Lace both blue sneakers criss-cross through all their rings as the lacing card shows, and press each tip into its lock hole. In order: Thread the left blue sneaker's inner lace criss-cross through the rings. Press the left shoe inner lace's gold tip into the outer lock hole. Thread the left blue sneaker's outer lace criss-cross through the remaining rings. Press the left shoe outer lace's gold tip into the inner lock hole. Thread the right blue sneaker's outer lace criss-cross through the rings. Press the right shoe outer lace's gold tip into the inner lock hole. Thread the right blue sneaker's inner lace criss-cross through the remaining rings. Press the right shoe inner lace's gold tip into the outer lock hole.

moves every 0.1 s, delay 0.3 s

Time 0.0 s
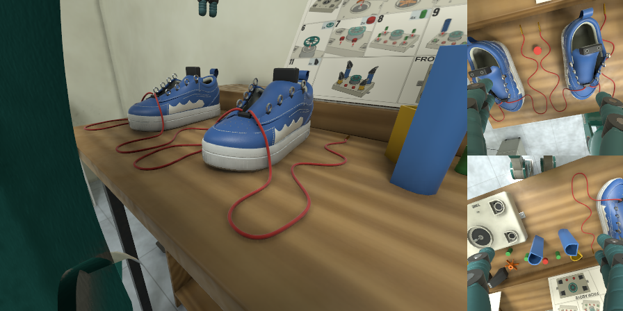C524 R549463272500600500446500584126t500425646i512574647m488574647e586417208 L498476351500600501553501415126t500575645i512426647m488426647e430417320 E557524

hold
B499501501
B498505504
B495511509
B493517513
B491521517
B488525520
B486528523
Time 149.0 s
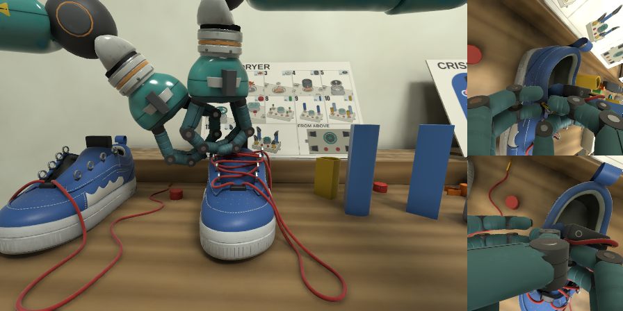C510 R494517330495596527592494540000t500493629i512506630m488504630e571465300 L489516336559572536573433514005t500511629i512490630m488489631e388475281 E500510

L499498500t500496500i500504500m500504500
Lt500495500m500505500
Lt500495500i500505500m500505500
Lt500500499i500501500m500501500
Lt500499498i500501499m500502498
Li500501499
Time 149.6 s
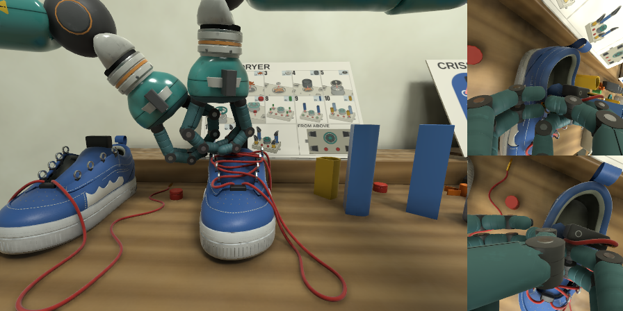C510 R494517330495596527592494540000t500493629i512506630m488504630e571465300 L489515336559572536573433514000t500508630i512493630m488492631e388475281 E500510

Lt500499500m500501499
Lt500499500
hold
Lm500501500
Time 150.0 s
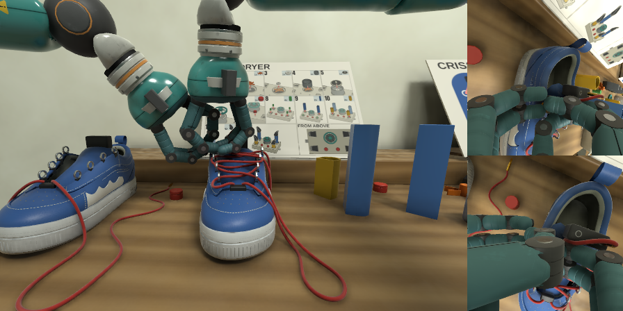C510 R494517330495596527592494540000t500493629i512506630m488504630e571465300 L489515336559572536573433514000t500507628i512494630m488494630e388475281 E500510

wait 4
Rt500500499i500500499m500501500
Rt500497500i500502500m500504501
Rt500496500i500504500m500506501
Rt500496501
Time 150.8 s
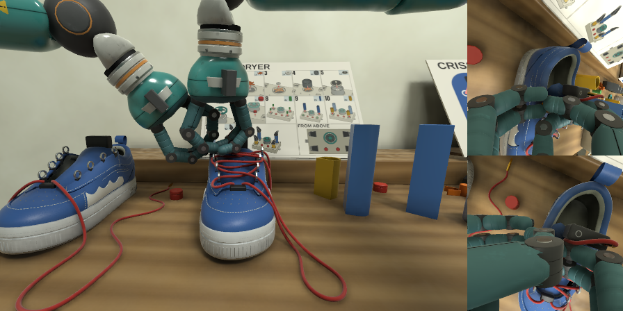C510 R494517330495596527592494540000t500493629i512506630m488504630e571465300 L489515336559572536573433514000t500507629i512494630m488494630e388475281 E500510

Rt500496500
Rt500497501i500502501
R502497498
R504493496t500495501i500506501m500504500
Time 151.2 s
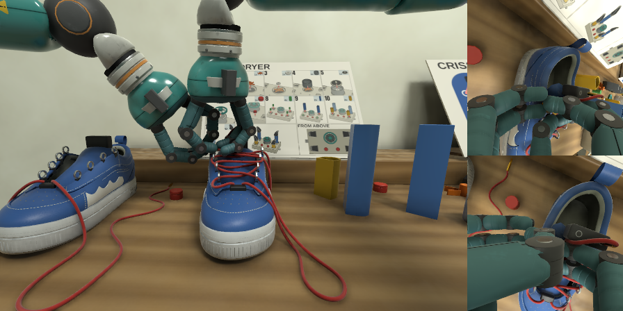C510 R494517330495596527592494540002t500490629i512509630m488509631e571465300 L489515336559572536573433514000t500507629i512494630m488494630e388475281 E500510

R505493495503498500500 L500500500501499501500
R505495496506496501500t500498500i500503500 L500500500501497502500
R506498498509494501500 L500500500502495503500
R506501499512493501500 L500501499503494505500
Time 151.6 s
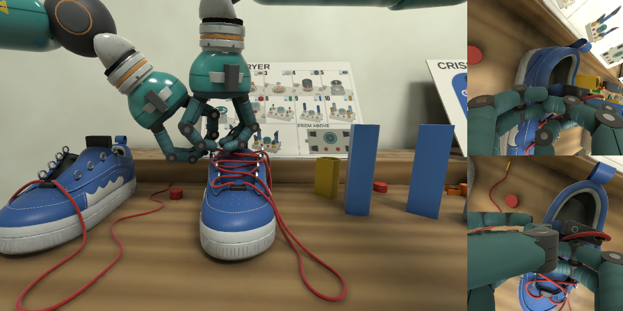C510 R495515329495596527591494540009t500486630i512512631m488512631e572464300 L489515336559572536573433514000t500507629i512494630m488494630e388475281 E500510

R506502499514492502500 L500501499503494505500
R506502499514492502500 L499501499503493505500
R505502499513492502500 L499501499503493505500
R505502499513492502500 L499500500503493505500
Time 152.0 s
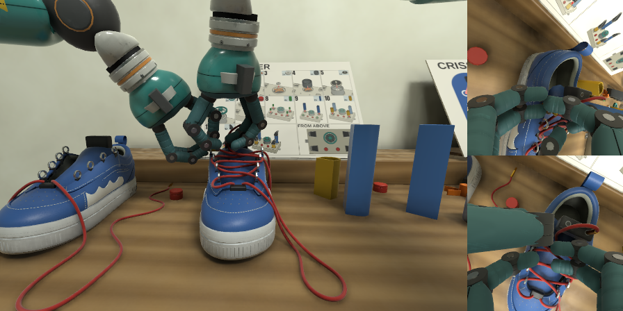C510 R497515328490591541587488547012t500485630i512514631m488514631e577463299 L489516336552574543575436517000t500507629i512494630m488494630e389474282 E500510

R506502500514492502500 L500501500503493506500
R506502500513492501500 L500501499503493505500
R504501499508495501500 L500500499502495503500
hold
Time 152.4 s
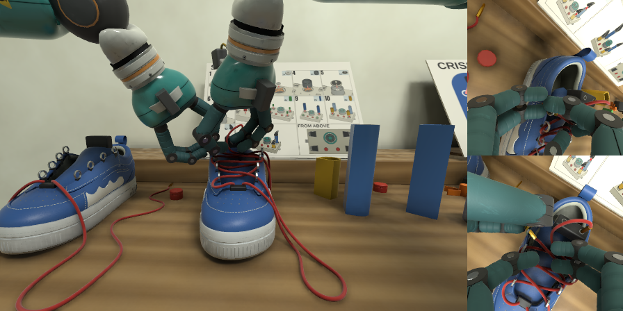C510 R500515328481580557582481554012t500485630i512514631m488514631e585465297 L488516336542575552578441523000t500507629i512494630m488494630e392474284 E500510

hold
L499500501
Lt500499499
L497500501
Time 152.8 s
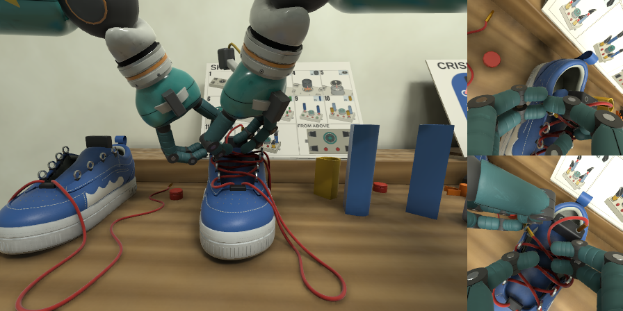C510 R501516328476574563579476557012t500485630i512514631m488514631e589467296 L488516335536575556578443526000t500507629i512494630m488494630e394474286 E500510

L494500502
L493500502m500501500
L494499502
L494499502
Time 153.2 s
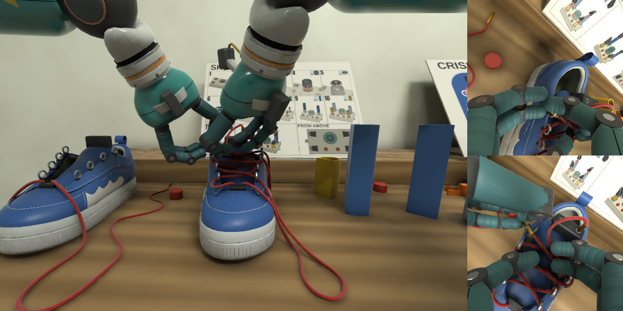C510 R501516328476574563579476557012t500485630i512514631m488514631e589467296 L487516336536575556578444526000t500507628i512494630m488494630e394474286 E500510

L493499503
L494499503
L496498502
L498498501
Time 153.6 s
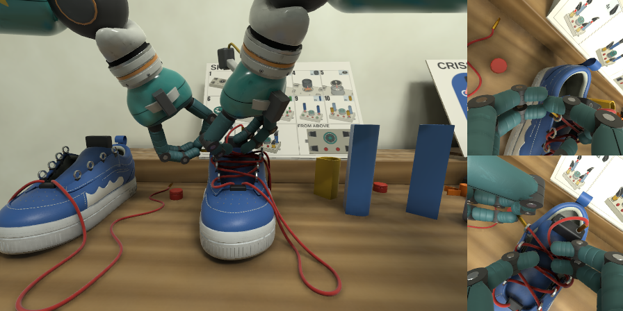C510 R501516328476574563579476557012t500485630i512514631m488514631e589467296 L484516337536575556578444526000t500507628i512494630m488494630e392473284 E500510

hold
hold
hold
L499501499
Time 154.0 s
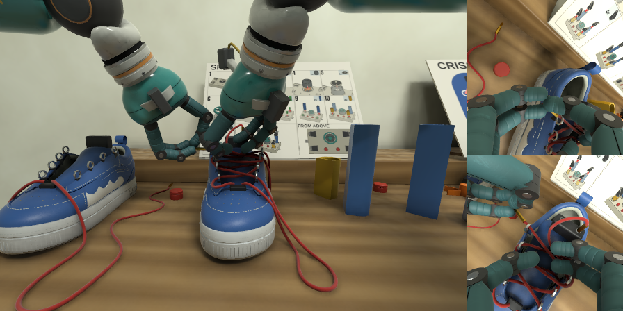C510 R501516328476574563579476557012t500485630i512514631m488514631e589467296 L482515338536575556578443526000t500507628i512494630m488494630e390473283 E500510

L498502499m500501499
L496501499
L494501500
L493500500t500499500
R499500500 L494499500499500500500
R496497500498498501500 L496496498495497501500i500501500
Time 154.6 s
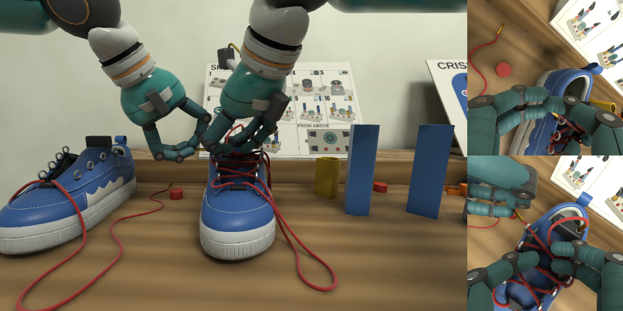C510 R501516328476574563579476557012t500485630i512514631m488514631e589467296 L482515337536575556578444526000t500507628i512494630m488494630e390473283 E500510

R493494501496497502500e502492499 L497493495490493502500
R492492501494496503500e500493499 L499491493487491503500
R490491500493495503500e500495499 L499490493486491504500t500499499e514485511
R490491500493495503500e500496500 L500490493485491504500m500502499e516484510
